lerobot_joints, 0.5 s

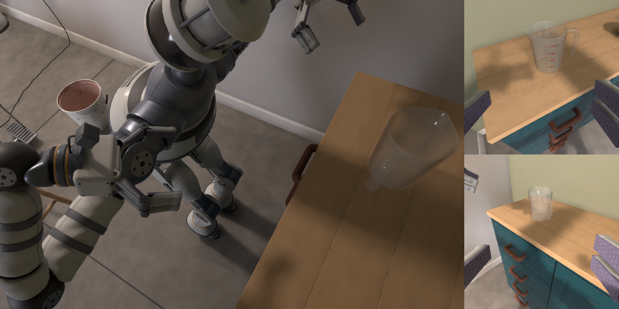R joints 39 78 -104 141 -50 -84 -151, 220 -223 801, 74 60 -31, 64 -77 4, 120. L joints 168 77 102 135 108 78 41, 336 198 793, 77 -38 -51, -47 -88 -4, 120. Torso joints 365. Camera 438 -368 1220, -31 41 -86, 86 50 -6
{"right_j1.pos": 39.0, "right_j2.pos": 77.8, "right_j3.pos": -103.6, "right_j4.pos": 141.3, "right_j5.pos": -49.8, "right_j6.pos": -83.7, "right_j7.pos": -150.9, "right_grip.pos": 100, "left_j1.pos": 168.0, "left_j2.pos": 77.3, "left_j3.pos": 101.6, "left_j4.pos": 135.4, "left_j5.pos": 107.7, "left_j6.pos": 77.6, "left_j7.pos": 40.8, "left_grip.pos": 100, "t1.pos": 364.8}

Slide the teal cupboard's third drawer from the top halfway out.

{"right_j1.pos": 40.1, "right_j2.pos": 80.7, "right_j3.pos": -96.1, "right_j4.pos": 139.0, "right_j5.pos": -47.0, "right_j6.pos": -83.8, "right_j7.pos": -150.1, "right_grip.pos": 100, "left_j1.pos": 170.6, "left_j2.pos": 75.9, "left_j3.pos": 109.8, "left_j4.pos": 134.0, "left_j5.pos": 110.0, "left_j6.pos": 81.8, "left_j7.pos": 41.7, "left_grip.pos": 100, "t1.pos": 315.1}
